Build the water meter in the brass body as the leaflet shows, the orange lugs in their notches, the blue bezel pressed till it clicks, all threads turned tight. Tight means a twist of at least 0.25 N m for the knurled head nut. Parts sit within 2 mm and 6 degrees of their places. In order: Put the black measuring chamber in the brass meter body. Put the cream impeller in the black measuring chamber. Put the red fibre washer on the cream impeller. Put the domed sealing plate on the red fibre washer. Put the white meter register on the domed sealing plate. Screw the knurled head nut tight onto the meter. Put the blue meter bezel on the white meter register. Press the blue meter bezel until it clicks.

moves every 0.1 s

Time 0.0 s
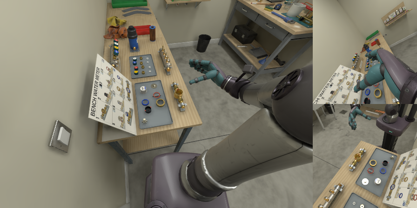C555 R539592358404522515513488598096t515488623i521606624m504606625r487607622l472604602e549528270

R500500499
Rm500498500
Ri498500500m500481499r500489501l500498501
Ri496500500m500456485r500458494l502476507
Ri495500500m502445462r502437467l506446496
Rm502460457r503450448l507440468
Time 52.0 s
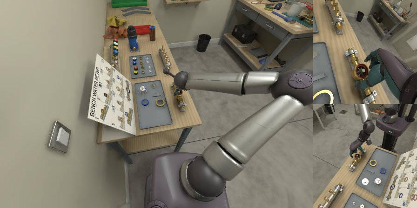C555 R537651383486599510561501579055t517493623i515583626m506544574r490540566l479539560e593562306

R479477506509509508500t500503500
R470482513511512512500t499517503
R462492518513514513500t498517502
R457500519514514514500t498511501
R454506520515515513500e475517540
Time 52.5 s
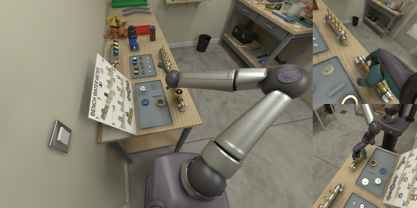C555 R523646389474593528573500568038t515510624i515582626m506544574r490540566l479539560e588563312

R454510519515515513500
R454512519516515512500
R456517519516514512500
R458521517517514511500
R465525514515513510500
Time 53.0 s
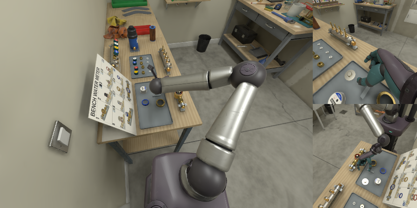C555 R506652398468579552585500552037t515511625i515582626m506544574r490540566l479539560e575572329

R475524509513511507500e471531530
R485519505509507505500
R493512501
hold
R500501499501501501500
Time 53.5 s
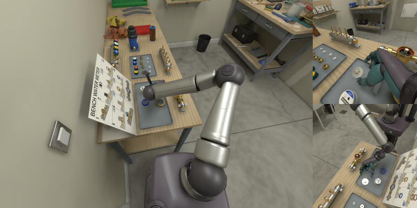C555 R500658401469572562589500545037t515511625i515582626m506544574r490540566l479539560e567581337

hold
hold
hold
R499501503t500503500i500496500
R498503507
R496507511i499495500
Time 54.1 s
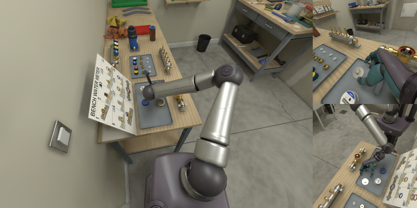C555 R500659402469572562590500544033t515514625i515579626m506544574r490540566l479539560e567582337

R494509513t500503500i499495500
R494511513t500504500i500494500
R494511512t500504500i500494500
R496511509t500504500i500494500
R497509506t500505500i500494500
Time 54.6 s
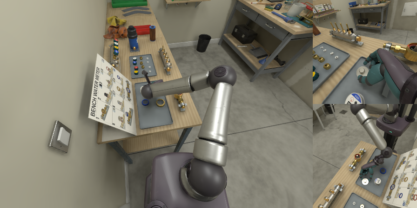C555 R498663407469572562590500544024t515519625i515571626m506543574r490540566l479539560e564585340

R498508504t500505500i500493500
R499508503t500505500i500493500
R499508503t500505500i500493500
R500507502t500505500i501493500
Rt500505500i501493500
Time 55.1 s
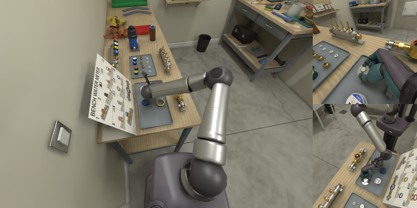C555 R497666409469572562590500544011t515526625i516561626m506544574r490540566l479539560e562588341

Rt500506500i500499500
Rt500506500i500500499
Rt499503500
Rt499504498i501491498r500500499
Rt500508497i502486497m500500497r500500497l500500498
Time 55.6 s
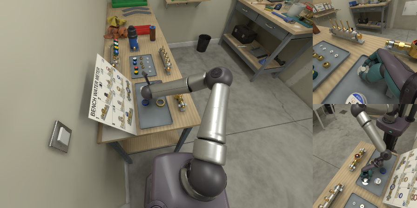C555 R497667409469572562590500544007t516529625i516559626m506544574r490540566l479539560e562588341

Rt500512496i503484495l501500497
Ri502487496m500500497r500500497
R501495499t499507499i500493498m501500497r500500497l501501497
R501487498t499508498i500492497m501500497r500500497
R507476495t499507498i500493497m500500497r500500497l500500498e509486492
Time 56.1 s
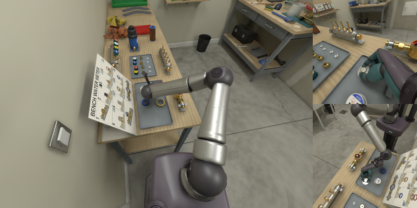C555 R497665408469572562590500544007t515529625i516557626m507544569r490540561l479540555e562588341

R515466489t501507498i501494498m500500497r500501498l500500498e518478486
R528462482i501495499l500501499e529472478
R539463474t501508498i501493498l500501499e536468471
R547468469t501509498i501491497m500500499r500501499l500501499e542467464
R551472466t501510498i501490497m500501498r500501498e544468459
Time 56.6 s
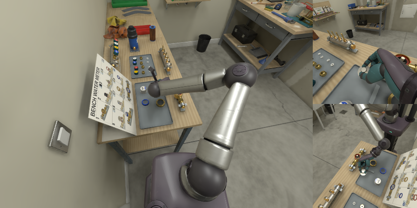C555 R509652400469572562590500544007t515529624i516557626m507544566r490541559l478541553e573577332

R553475465t502511498i502489497l500501498e544469454
R554477464t502512497i502489496m500501498r499501498e543470449
R554480464t502513497i502488496m500500498e541472446
R554485464r500501499e538476444
R547493469t502512497r500501499e532484452
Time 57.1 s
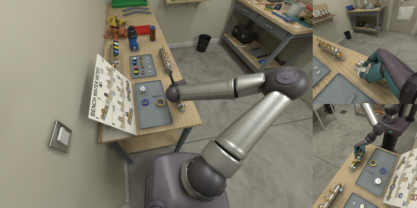C555 R530644387469572563590500544006t515530625i516557626m507545563r490542556l478542551e590565313

R535504476
R521509485
R511509492
hold
Rt501510497i502490496
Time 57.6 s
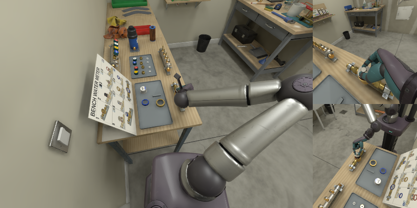C555 R538646382469572562590500544006t516530625i516557626m507545563r490543556l478542551e596564304

Rt500507498i501493498
Rt501505498i501495498m500500501r500500501l501499501
Rt501506498m500499502r500499502
R501503501m500499503r500499502l501499502
R502507502
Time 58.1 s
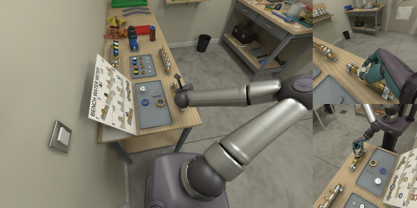C555 R538647382469572562590500544007t516529624i516558626m507544566r490542558l479541553e596564304

R502510502
R501510501
R500508500
R499507500
R499508499
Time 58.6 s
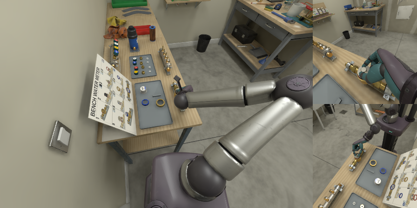C555 R538651383469572562590500544007t516529624i516558626m507544566r490542558l479541553e597567307

R499509499
R499508499
hold
hold
Rr500500501
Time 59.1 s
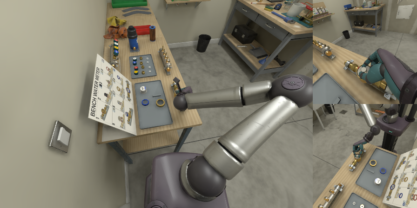C555 R538653383469572562590500544007t516529624i516557626m507544566r490542559l479541553e596569309

R500499499t500506499m500500501
hold
Rt500503499i500497499
R500500499t500500499i500499500m500500499r500500499
Rt500498500i500502500
R500498499t500496500i500504500
R499492499t500490500i499515499m500500502r500500502l500500501
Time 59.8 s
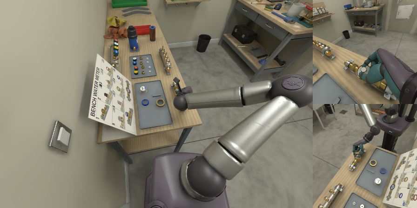C555 R538653383469572562590500544010t516527624i516559626m507544566r490542559l479540553e596569309

R497482499500499500500t499477500i499528499m500501503r500500503l500498503
R486475501t499475500i499529500m500501504r500500504e493486494
R470475503500497499500t500483500i500518500m499500505l501499503e484489506
R452481505500496500500t500495500m499499505r500500502e474496523
R440491506500495500500i500501500r500500502l500500502e466502536
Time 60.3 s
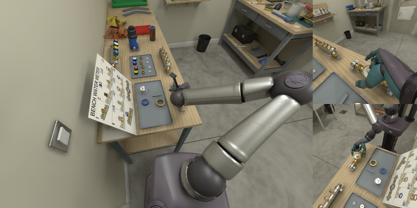C555 R530645384468572562589500547051t515501624i515591625m506544573r490542563l479539557e592565310

R434499505500495500500e460509544
R433504505500495500500r500499502e456513545
R433507505500496500500l500500501e453516545
R433509506500496500500e450518542
R435513506500496500500e449521539
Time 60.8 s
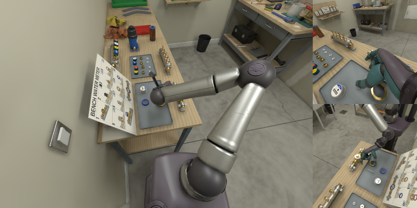C555 R504647387464572559586500552050t515502624i515591625m506544574r490541566l478539559e575569327

R437518505500495500500e450524535
R447521504e456523529
R461523502500496500500e466523523
R476519501
R489512500
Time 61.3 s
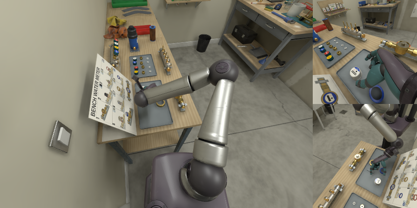C555 R485655388461572557583500556050t515502624i515591625m506544574r490540566l478539559e560578338

hold
hold
hold
R497502504t500505500i500495500
R494505509
